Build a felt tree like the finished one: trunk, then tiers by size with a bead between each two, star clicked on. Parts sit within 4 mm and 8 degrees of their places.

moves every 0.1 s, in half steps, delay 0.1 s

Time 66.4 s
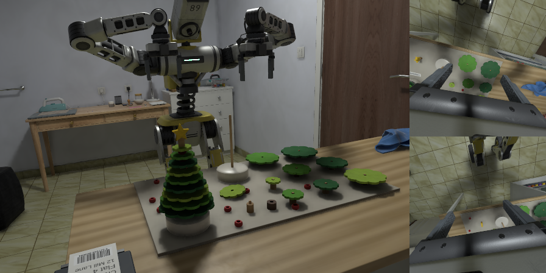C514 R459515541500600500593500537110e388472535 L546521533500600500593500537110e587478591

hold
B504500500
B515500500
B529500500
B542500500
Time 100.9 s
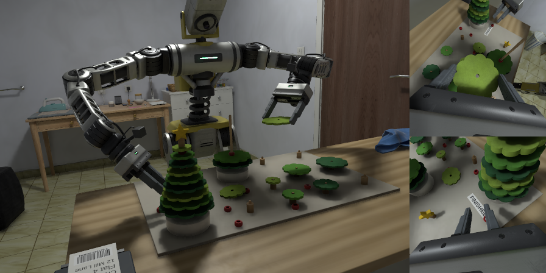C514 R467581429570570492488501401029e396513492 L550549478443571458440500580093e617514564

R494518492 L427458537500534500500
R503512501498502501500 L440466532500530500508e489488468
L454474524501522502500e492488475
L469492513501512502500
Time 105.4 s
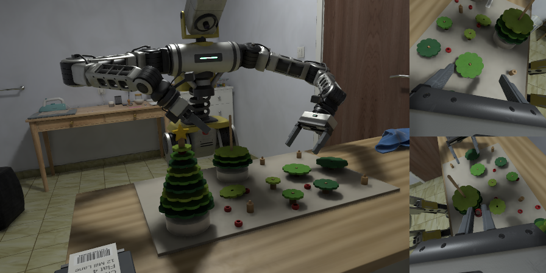C514 R499549465568571517524500403019e397503489 L575576483439570464450500586104e617522572

R554444560500482500500e531484476 L600518499502490499500
R545454550500484500500 L584514499499492498500
R535468537502488499500 L563516499500494500500
R520488522 L532516499
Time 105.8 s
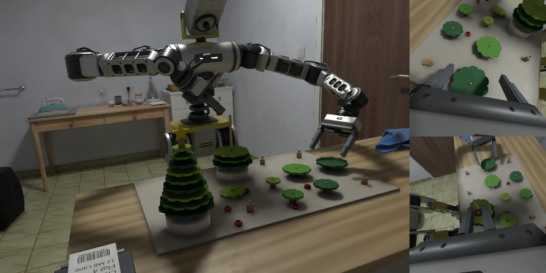C514 R510538477565571525536500407019e404499484 L595579483441570460444500583104e617522574

R508508509499498498500 L506516500
R503512503 L497510499
hold
hold
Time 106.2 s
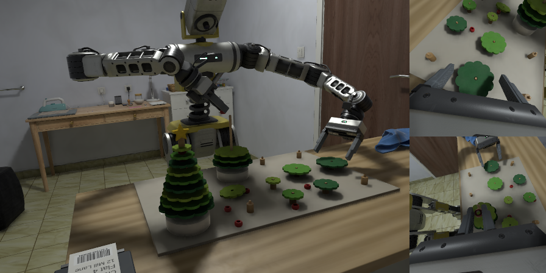C514 R512539479565571527538500407019e406499483 L597582483441570460444500583104e617524573

hold
R512502503 L500508500499500498497
R524502510 L500514500
R526504511 L500518500
R521504508 L500518500500498500500
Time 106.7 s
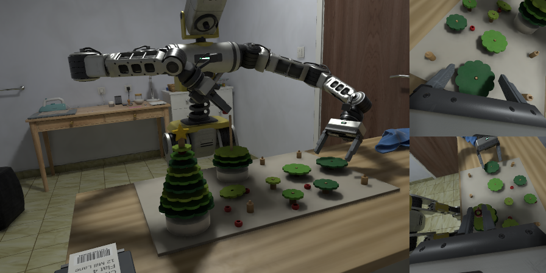C514 R515539480566571527538500407019e408499481 L597584483442571460443500582101e616524573

R510512504 L500516500
R503522501 L500516500500500500497
R500542500 L500514500500500500496
R500562500 L500512500500498500497
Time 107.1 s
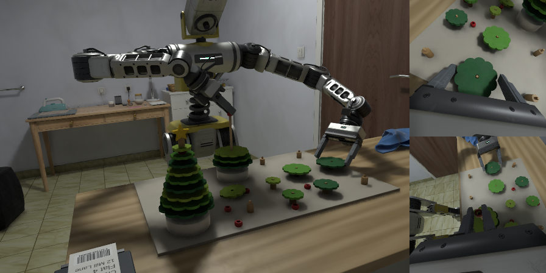C514 R517542481566571527538500407019e410500480 L597587483442571459443500582098e615526572

R500580500 L500508500
R500590500 L500502500500500500497
R500588500e511534500
R500576500e511528500
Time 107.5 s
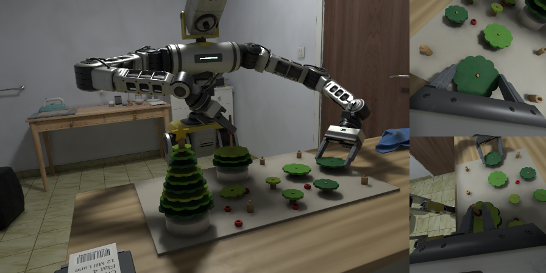C514 R517558481566571527538500407019e412508480 L597589483442571459442500582093e615527572

R500546500500500500496e506516500 L500500500500500500497
R500520500500500500510
L500498500
R500502500 L500494500500500500497
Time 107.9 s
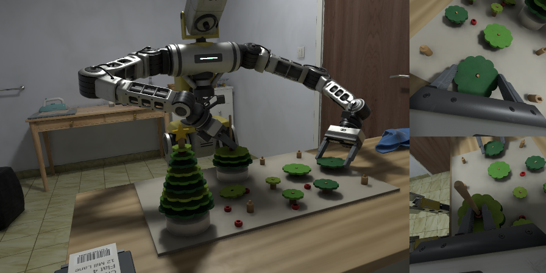C514 R518569481566571527538500407029e413512480 L597589483442571459442500582090e615527572

L500488500
R500498500 L498480501
R498490501 L492464501500502500500
R496482500 L478450500500504500497
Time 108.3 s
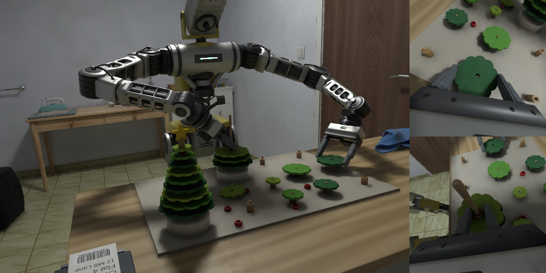C514 R518570481566571527538500407029e413512480 L597586483442571459442500582088e616525573

R479478492500502500500 L451442501500506500496
R457482481500504500500 L425442503500508500508
R436490473500510500500 L415442504500508500500
R423502467500518500500 L414444506501510502508
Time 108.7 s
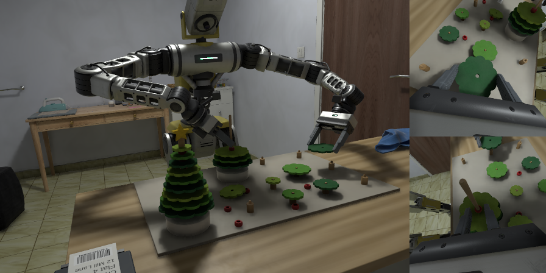C514 R513566479566571526536500407029e408510482 L587575483441571461446501584085e618521575

R418508461500524500500 L414444506501510502500
R421510462500526500500 L413444504500510500500e501482482
R432510468500524500500 L413444504500510500500e500480474
R449508478500518500500 L413444504500510500500
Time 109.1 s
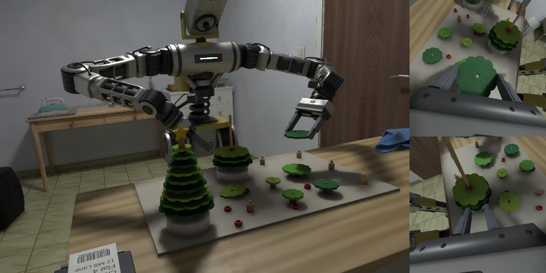C514 R496567471569571514520500402029e394508492 L568562484438571466452500588085e619517573

R473504488 L413444504500510500500
L413444504501510502508
L415444504501510502500
L417446505500508500500
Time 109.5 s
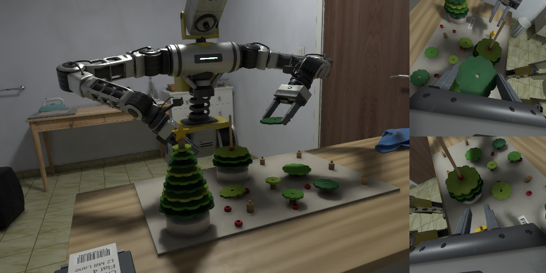C514 R489568468570571509513500401029e390507497 L548550485436571471459500591084e617514565

L430454504500508500500
L445466504
L466488501
L482506499498502501500
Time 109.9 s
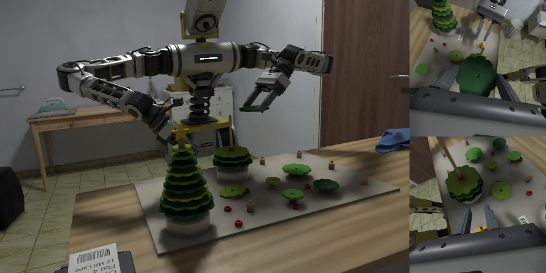C514 R489568468570571509513500401029e390507496 L533540486435571474463500593083e614511555

L495508498
L499504498500500500508
hold
hold
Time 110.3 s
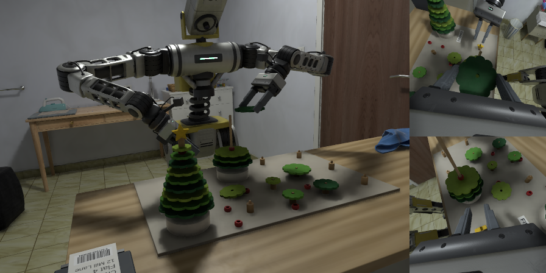C514 R489568468570571509513500401029e390507496 L530541486434571474464500593083e613512554

hold
hold
L482500493
L459500485
L443502478
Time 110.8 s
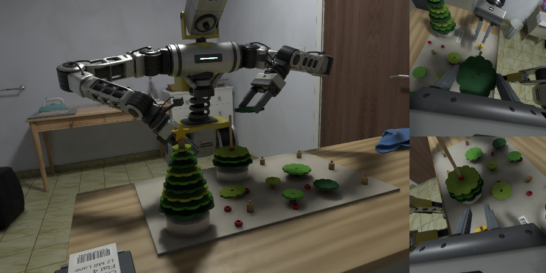C514 R489568468570571509513500401029e390507496 L529541485434571475464500593082e612512553

L440502476
L448502479e472496460
L461502486e479494472
L482510493
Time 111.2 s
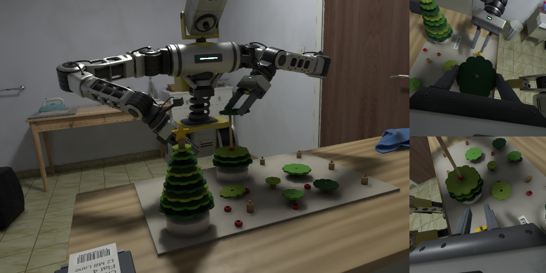C514 R489568468570571509513500401029e390507496 L517541480434571475464500593082e606512543

L495522498
L500538500
L500556500
L502572499
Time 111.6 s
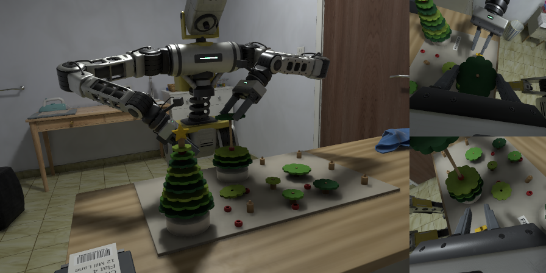C514 R489568468570571509513500401029e390506496 L514546480434571475464500593082e604514541

L501582502
L501580502
L500568500
L500544500
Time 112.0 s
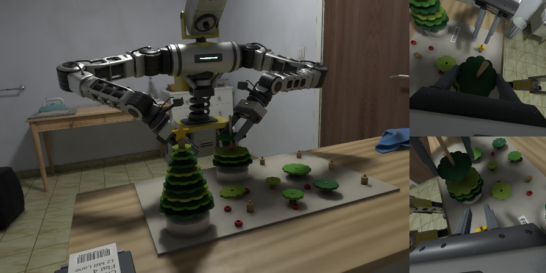C514 R489568468570571509513500401029e390506496 L514565480434571475464500593082e602524544

L500518500500500500521
L500504500
hold
hold
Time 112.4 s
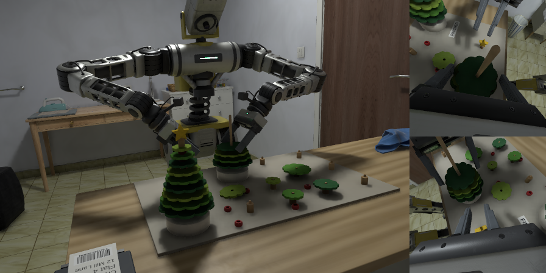C514 R489568468570571509513500401029e390506496 L514569480434571475464500593103e602525544

hold
hold
L503484501
L509470501
L536470504504498498500
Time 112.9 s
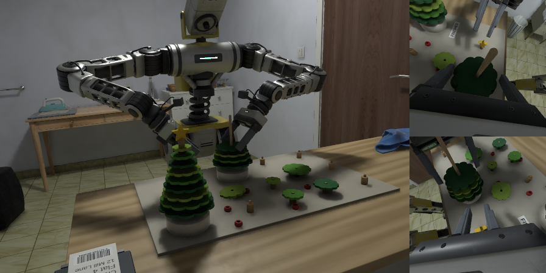C514 R489568468570571509513500401029e390506496 L515566480434571475464500593103e602525544

L562478502507492497460
L561492481515484494460
L545502457521478489460
L534506451522474486460
